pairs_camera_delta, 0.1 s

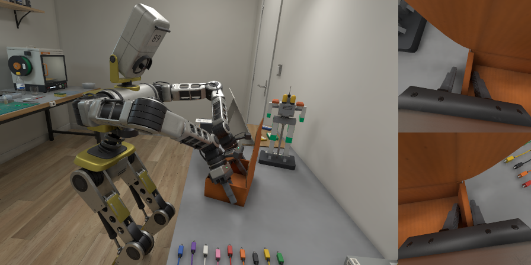R 121 228 784, 41 90 -12, -34 3 -94, 26. L 204 162 987, 54 82 19, -37 43 -82, 37. Base. Camera 488, 6 -94 -33

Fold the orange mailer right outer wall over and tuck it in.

R: position x=-1 y=+22 z=+2 rotation rx=+2.6 ry=+0.5 rz=-2.4 grip=+11 | L: position x=+1 y=+17 z=+6 rotation rx=+0.2 ry=+0.3 rz=-0.9 | base forward=+0 left=+0 turn_left=+0.0
